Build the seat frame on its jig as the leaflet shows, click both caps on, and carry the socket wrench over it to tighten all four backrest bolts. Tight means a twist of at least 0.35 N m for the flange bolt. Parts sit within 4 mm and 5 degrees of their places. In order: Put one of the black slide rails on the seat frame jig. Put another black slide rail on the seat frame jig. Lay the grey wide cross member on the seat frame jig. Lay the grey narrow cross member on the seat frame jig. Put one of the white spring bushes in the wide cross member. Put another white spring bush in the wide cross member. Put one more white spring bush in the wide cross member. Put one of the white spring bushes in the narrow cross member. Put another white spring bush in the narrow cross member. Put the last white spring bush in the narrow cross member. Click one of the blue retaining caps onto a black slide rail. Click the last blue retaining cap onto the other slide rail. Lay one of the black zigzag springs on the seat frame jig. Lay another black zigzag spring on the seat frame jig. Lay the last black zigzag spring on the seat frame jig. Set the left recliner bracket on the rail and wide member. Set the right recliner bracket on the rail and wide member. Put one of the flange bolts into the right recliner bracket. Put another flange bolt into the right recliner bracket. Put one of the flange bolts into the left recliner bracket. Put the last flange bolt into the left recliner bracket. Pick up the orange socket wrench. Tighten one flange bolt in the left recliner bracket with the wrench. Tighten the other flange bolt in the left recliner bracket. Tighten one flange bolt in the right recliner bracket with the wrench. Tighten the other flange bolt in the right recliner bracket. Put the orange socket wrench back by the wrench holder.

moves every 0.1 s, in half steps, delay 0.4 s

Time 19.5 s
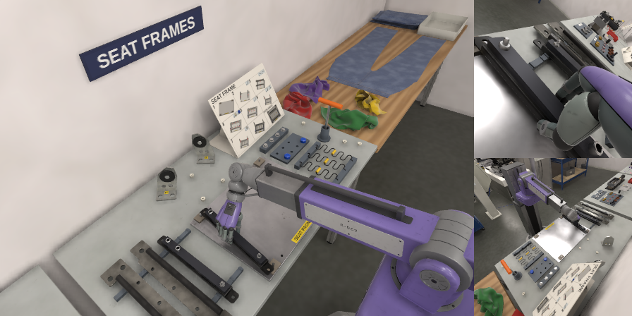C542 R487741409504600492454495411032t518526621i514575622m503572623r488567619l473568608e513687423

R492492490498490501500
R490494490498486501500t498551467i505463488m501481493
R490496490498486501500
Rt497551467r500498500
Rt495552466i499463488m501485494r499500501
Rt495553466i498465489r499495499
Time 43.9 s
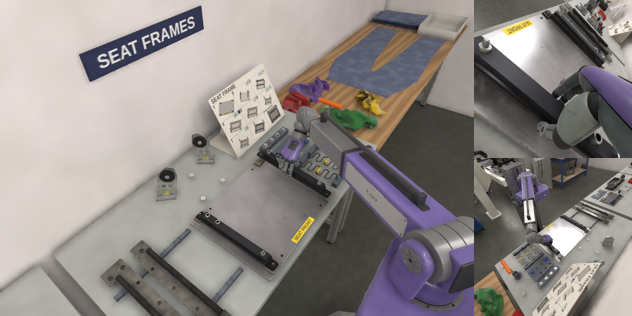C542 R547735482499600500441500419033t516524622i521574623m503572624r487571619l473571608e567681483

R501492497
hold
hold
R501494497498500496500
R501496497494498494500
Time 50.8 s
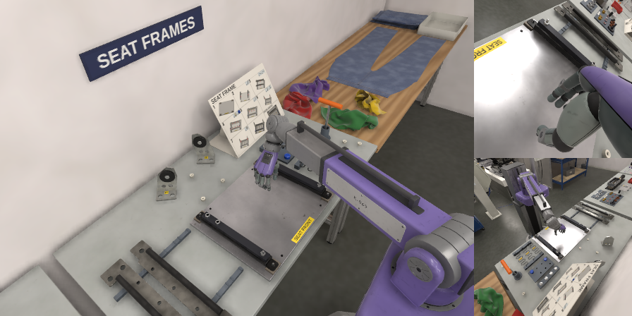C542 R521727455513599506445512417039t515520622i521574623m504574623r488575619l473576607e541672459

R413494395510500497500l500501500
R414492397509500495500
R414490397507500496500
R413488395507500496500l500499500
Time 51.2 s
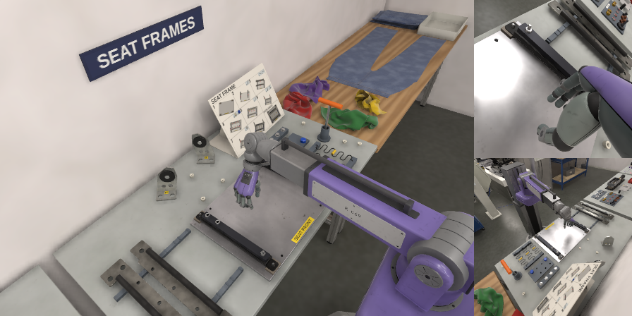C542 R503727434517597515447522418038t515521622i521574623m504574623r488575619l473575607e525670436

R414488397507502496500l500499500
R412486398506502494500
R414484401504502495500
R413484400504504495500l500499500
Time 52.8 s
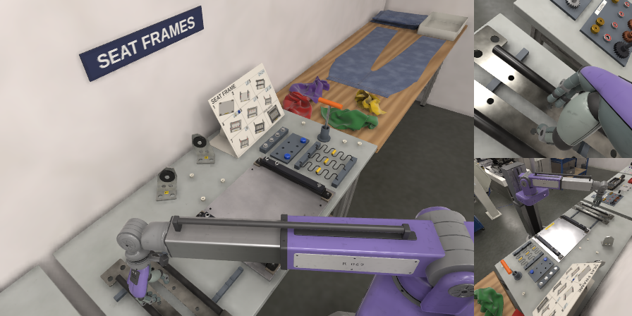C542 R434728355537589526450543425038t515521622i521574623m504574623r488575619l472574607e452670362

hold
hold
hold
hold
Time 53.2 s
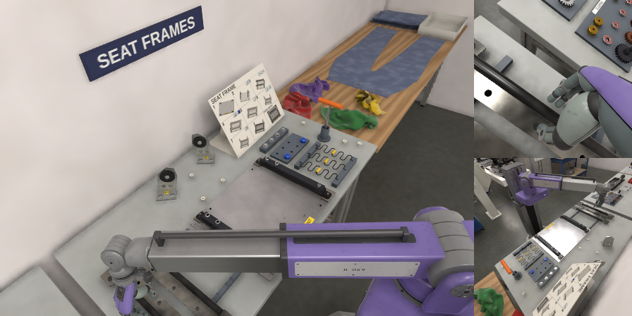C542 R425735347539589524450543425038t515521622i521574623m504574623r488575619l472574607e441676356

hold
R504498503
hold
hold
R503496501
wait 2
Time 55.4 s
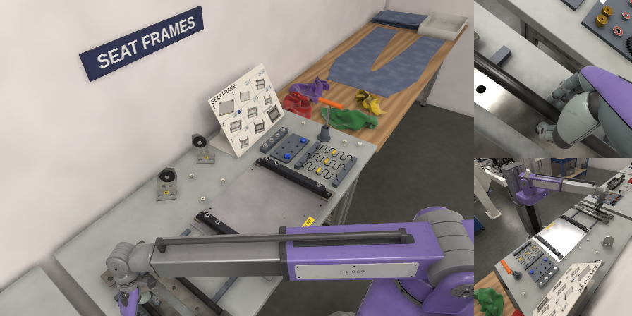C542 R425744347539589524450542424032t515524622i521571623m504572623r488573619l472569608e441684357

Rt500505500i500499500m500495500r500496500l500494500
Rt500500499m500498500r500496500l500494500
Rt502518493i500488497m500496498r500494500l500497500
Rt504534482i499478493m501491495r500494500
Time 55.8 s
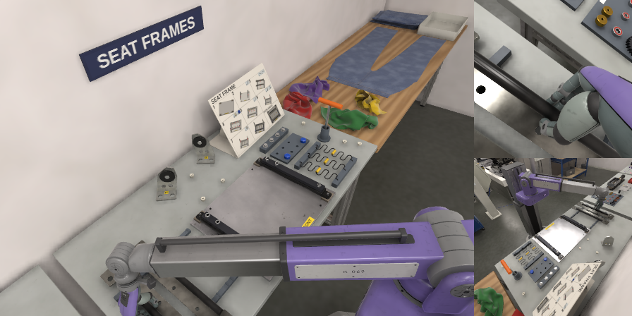C542 R425744347539589524450542424021t515530622i521566623m504566623r488568619l472567608e441684357

Rt507544472i499471490m501486494
Rm501487494r501493498
Rt506542473r501491497l501499500
Ri501471489l501498500
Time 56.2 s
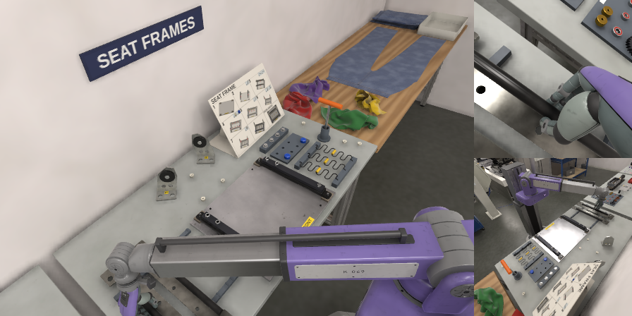C542 R425744347539589524450542424016t515532622i521565623m504563623r488562619l472560608e441684357

hold
hold
hold
hold
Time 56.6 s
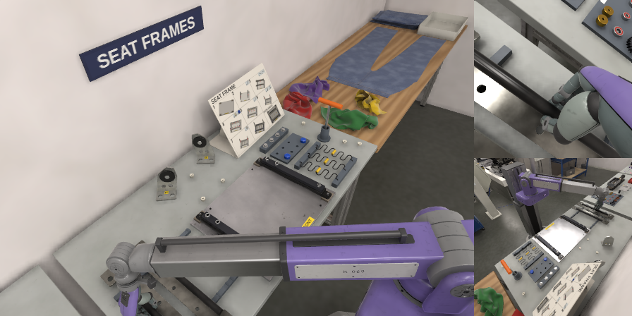C542 R425744347539589524451542424014t515534621i518564623m504563622r488562620l472561608e441685357

R504468500
R506440503500502500500
R518414524500510500500
R531408552500520500500i498472490l499500500
R546422580500530500500
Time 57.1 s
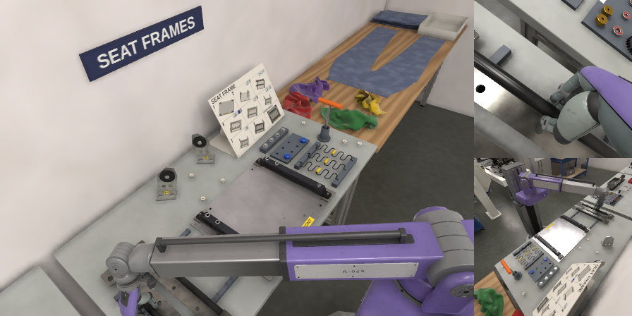C542 R425744347539589524450542424014t516534622i522564623m505563622r488561620l473560608e441685357

R556446593500536500500
R562466600502540499500
R564470604502540499500
R564472604502540499500
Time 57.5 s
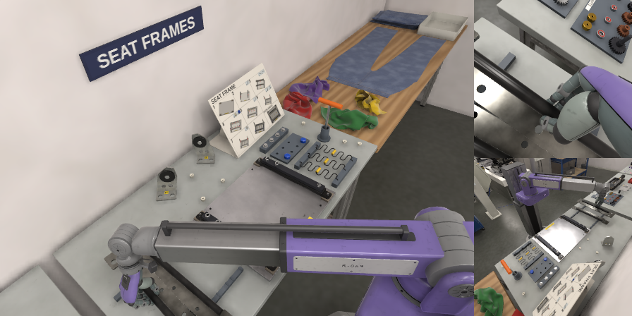C542 R429729354541589520443542429014t516534622i521564623m505563622r488561620l473560608e445673362

R564474604500540500500
R564476604500540500500
R565478606502540499500
R564482604501540497500
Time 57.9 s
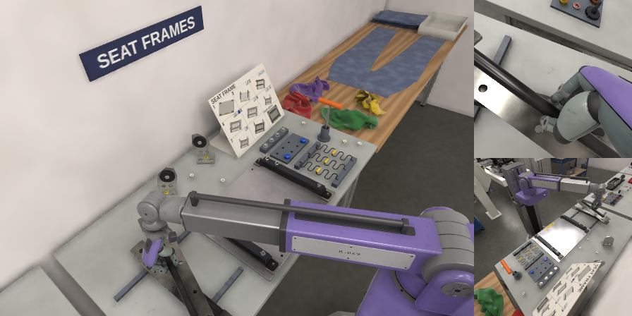C542 R442723374545589508426542447014t516534622i521564623m504563622r488560620l472560608e461667379

R564484604501540497500t504541473i499471489m500488495l501500500
R565486606502540499500
R567488605502540499500
R568492607502540499500
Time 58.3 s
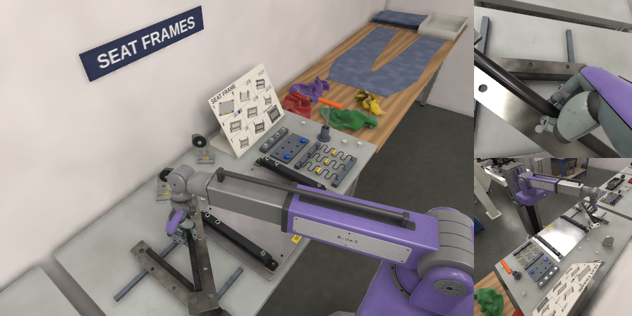C542 R454720395545589494414542471014t516534622i521564623m504563622r488560620l472560608e477664398

R568494607502540499500
R567498605502540499500
R568502607502540499500
R566508603500538500500
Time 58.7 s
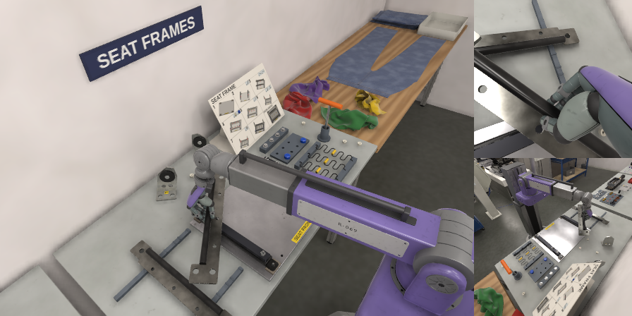C542 R468719416542589481409542497014t516534622i521564623m504563622r488561620l473560608e492662414

R566514603500538500500
R564520599502538499500
R559520591501536497500
R548518574502528499500t504541474r501491497l499499500
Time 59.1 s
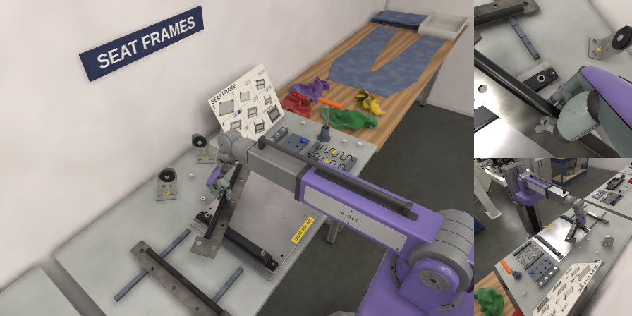C542 R481720437535589470412542522014t516534622i521564623m504563622r488560620l473560608e506663430

R534514554502520499500
R519506531502512499500
hold
hold
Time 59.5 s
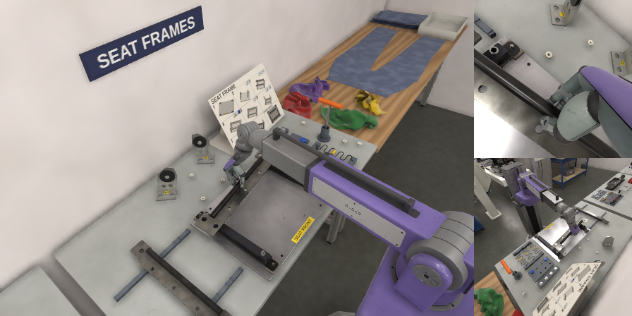C542 R492725454527589463420542542014t516534622i521564623m504563622r488560620l473560608e519667445

hold
R502492499
hold
R501492497
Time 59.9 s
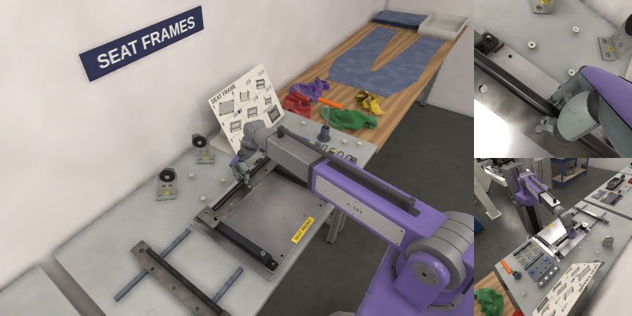C542 R496728462523589461425542550014t516534622i521564623m504562622r488560620l472560608e524670450

hold
hold
hold
R503494501497500499500
R503496501495498498500
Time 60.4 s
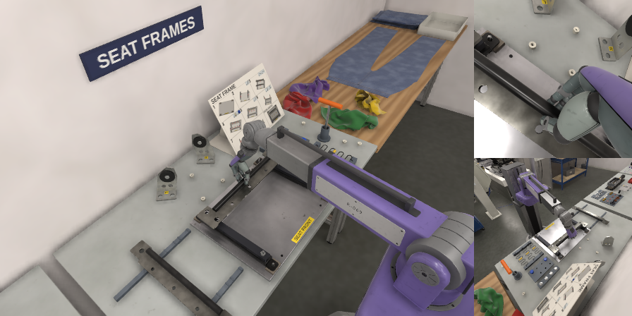C542 R496728461523589461424542550014t516534622i521564623m504562622r488560620l472560608e524670450

R502498504492498498500
R502500504490498499500
R502504504492500498500t503541475m501489496r501491496l501500500
R501506502495500498500
R500502500
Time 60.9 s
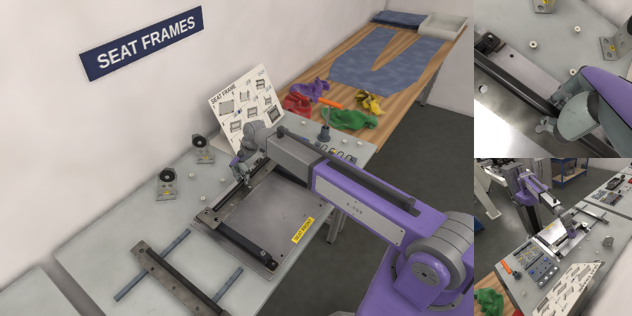C542 R496728461524588460424543549014t516534622i521564623m504562622r488560620l472560608e523670451

hold
hold
hold
R501494502
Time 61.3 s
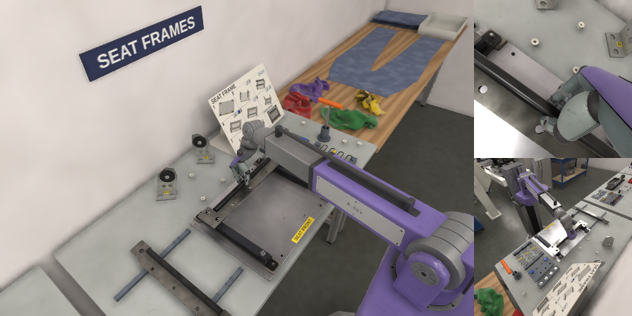C542 R496730461525586455425547546014t516534622i521564623m504562622r488560619l473560608e522672454

R501494502497502499500
R501496502497504499500
R502500499
R502502499
R502502499
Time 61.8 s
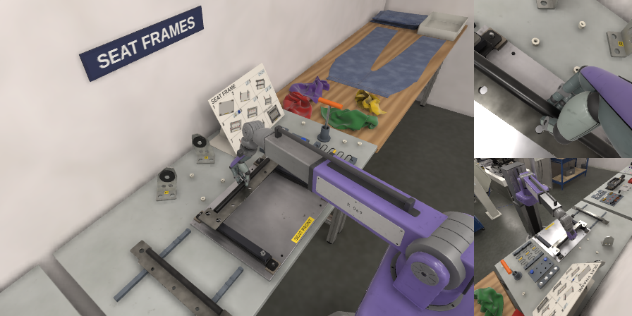C542 R496730461525586455424547546014t516534622i521564623m505562623r488560619l473560608e522673454

R501502502
R501502502
R501502502
R503502501t503540475r500493497l499499500
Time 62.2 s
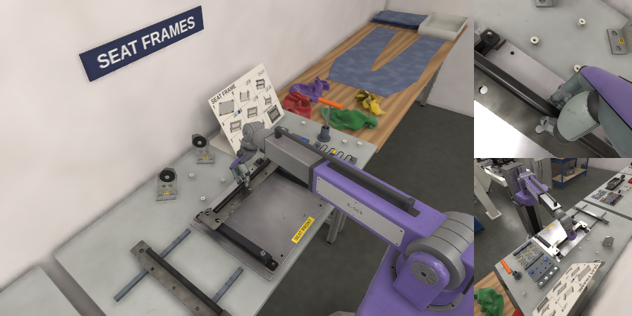C542 R496732461525585453425547547014t516534622i521564623m505562623r488560619l473560608e523674455

R501494502
R501492502
hold
hold
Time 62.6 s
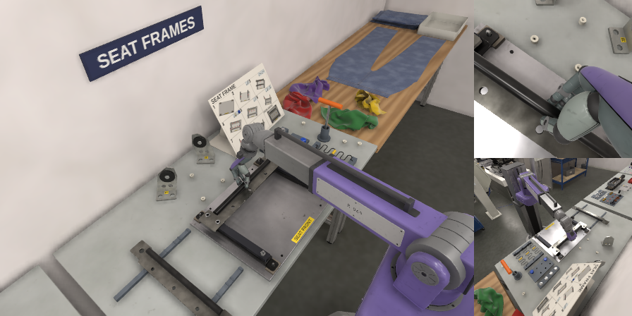C542 R496733461525585454425547547014t516534622i521564623m505562622r488560619l473560608e522675455

Rr501493497l501500500
hold
R503492501
hold
R504494500498500501500
hold
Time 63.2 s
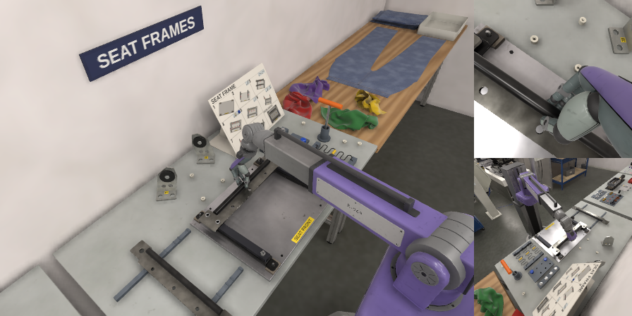C542 R496733462525585453426547547014t516534622i521564623m505562623r487560619l472560608e522675455

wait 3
R500496500
R501498502498500501500
R503500501
R503500501498500501500
R502498499498500501500
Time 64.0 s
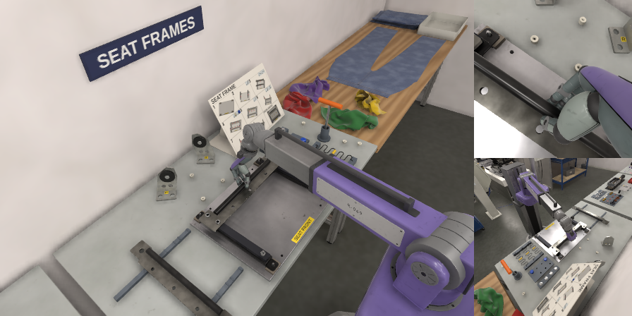C542 R496733461524585453425547547014t516534622i521564623m505562623r488560619l473560608e523675455

hold
hold
R502498499t501530485i499479494m500492497r501495498
Rt500509497i500494499m500498499r500499500
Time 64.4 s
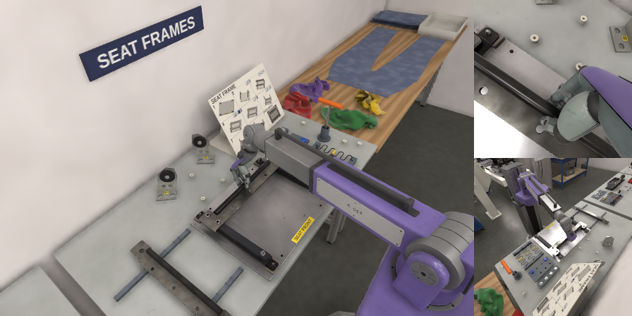C542 R496734461524584452425547546014t516534622i521564623m505562623r488560619l473560608e523676456

R502496499t500499500i500501500m500501500r500501500l500501500
R502494499
R502484499i500501500m500501500r500501500l500502500
R502472499t500500499m500501500r500501500l500502500
R502452499t500497499i500502499m500502499r500502499l501502500
R504438498t500492500i500504499m500504499r500505499l501507500
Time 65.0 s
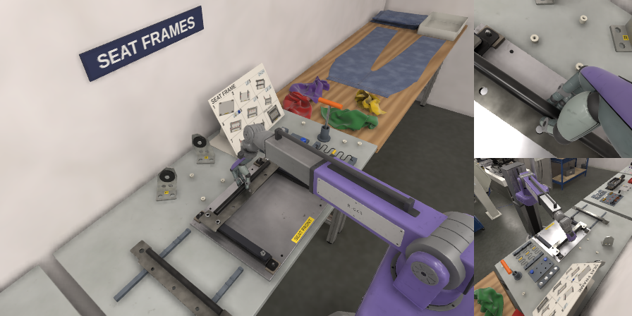C542 R496734461523584451425547546017t516532622i521566623m504563623r488561619l473561608e523677456

R505432497t500490500i500509499m500507498r501509499l500510500
R502440499t500489501i500510500m500511500r500512500l499514499
R500462500i500506500m500507500r500508501l500509499
R502484499i500502500m500502500r500503501l500506499
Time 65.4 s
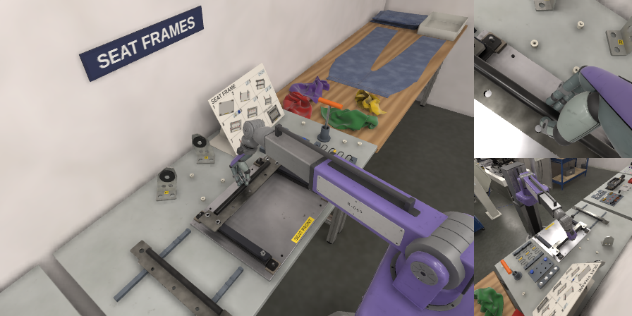C542 R496728462523584452425547546022t516531621i521568623m504568623r487565619l473563608e523673456

R502496499i500499500
Ri500498500
hold
hold
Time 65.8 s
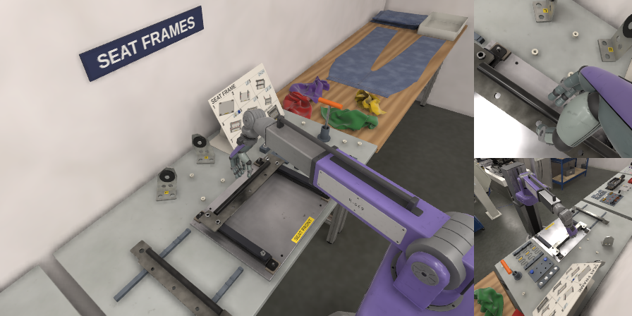C542 R496718461523584452425547546042t516520622i521578623m504577623r488576619l473576607e523663456

hold
hold
R501500502
hold
R502498499
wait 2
B496501500
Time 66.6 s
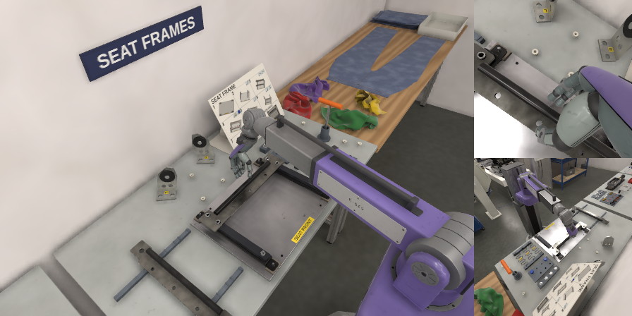C542 R496718461524584452425548546043t515518622i521576623m504577623r488577620l473578607e523663456

B485504500
B470508500
R504494495501500502500 B456512500
B448514500
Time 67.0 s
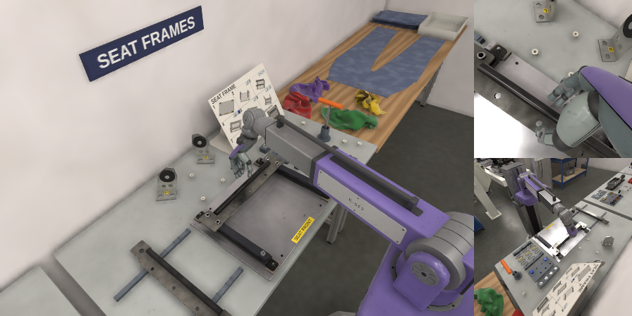C542 R496718461524584452425548546043t515518622i521576623m504577623r488577620l473578607e523663456

B444515500
B446514500
B455512500
B467509500
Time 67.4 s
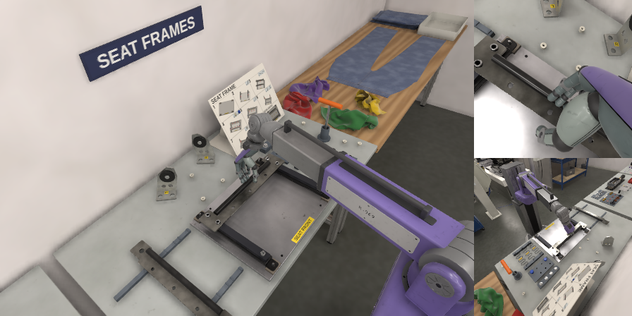C542 R503718453523584451425547546043t515518622i521576623m504577623r488577620l473578607e530663447

B484505500
hold
hold
hold
